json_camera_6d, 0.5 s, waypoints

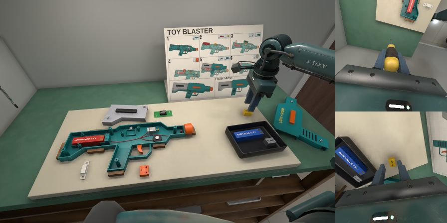R 302 -26 591, 1 74 68, 10 -67 73, 34. L -443 -125 367, 0 73 69, 12 68 -72, 29. Base. Head -19 43. Camera 459, 0 -73 -68
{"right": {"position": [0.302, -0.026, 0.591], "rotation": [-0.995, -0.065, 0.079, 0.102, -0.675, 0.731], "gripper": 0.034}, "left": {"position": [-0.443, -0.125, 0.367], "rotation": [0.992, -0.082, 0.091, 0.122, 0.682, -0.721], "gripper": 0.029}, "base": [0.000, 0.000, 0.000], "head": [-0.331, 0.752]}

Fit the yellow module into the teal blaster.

{"right": {"position": [0.308, -0.015, 0.604], "rotation": [-0.994, -0.076, 0.084, 0.114, -0.676, 0.728], "gripper": 0.034}, "left": {"position": [-0.443, -0.126, 0.366], "rotation": [0.993, -0.081, 0.091, 0.122, 0.682, -0.721], "gripper": 0.000}, "base": [0.000, 0.000, 0.000], "head": [-0.331, 0.752]}
